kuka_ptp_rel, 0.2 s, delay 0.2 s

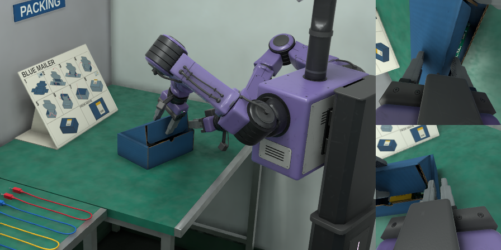R joints 101 11 57 117 -124 -109 160, 508 2 101, 93 0 -37, 0 -100 0, 14. L joints 131 29 44 113 -78 -57 6, 539 124 126, 45 0 -89, -89 -1 -45, 59. Torso joints 705. Base. Camera -782 1396 929, 63 -66 -40, -71 -70 4

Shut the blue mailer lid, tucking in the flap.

R: PTP_REL {A1 3.58, A2 7.31, A3 -1.41, A4 4.58, A5 -4.60, A6 10.53, A7 -8.33}
R: GRIP(37.9)
L: PTP_REL {A1 -2.51, A2 0.13, A3 2.22, A4 -5.25, A5 11.74, A6 -4.76, A7 -8.48}
L: GRIP(63.1)
SET_torso({t1 1.2})
